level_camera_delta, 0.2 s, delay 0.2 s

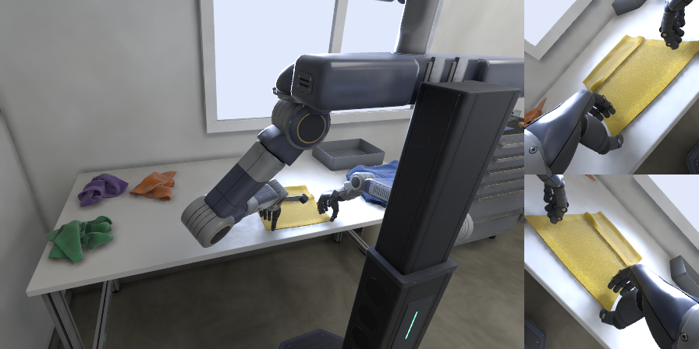R 286 662 954, -2 100 2, -54 -3 84, 43, tips 15 18 124, 21 75 125, 4 75 126, -13 76 122, -27 78 109. L 66 662 891, 0 100 3, 4 3 -100, 42, tips 15 -18 124, 21 -76 125, 4 -76 125, -12 -76 122, -27 -77 110. Base. Camera 1491, 2 46 89, 100 -4 0

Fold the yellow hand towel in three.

R500507500500500500501t500499500i500500501r500500500l500500500 L501508499500500500500t500500499i500500500m499500500r500500500l500500500 B500500500
